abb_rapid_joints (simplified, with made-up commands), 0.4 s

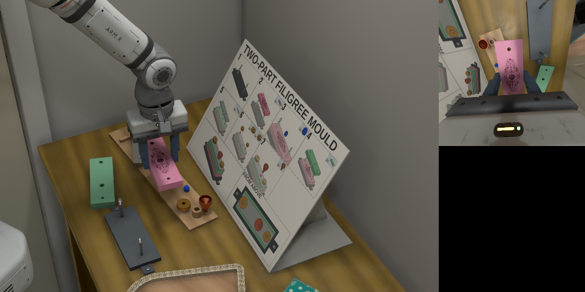R joints 28 22 121 0 37 -79, 447 -202 123, 0 0 -100, -78 62 0, 50. Torso joints 475. Base. Camera -438 -882 1093, 65 40 -65, 52 -86 0
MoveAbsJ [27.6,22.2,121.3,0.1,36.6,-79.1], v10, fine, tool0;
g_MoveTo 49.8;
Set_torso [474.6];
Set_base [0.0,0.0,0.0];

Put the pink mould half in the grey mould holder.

MoveAbsJ [34.1,24.0,123.2,-0.6,33.2,-89.8], v150, fine, tool0;
g_MoveTo 39.8;
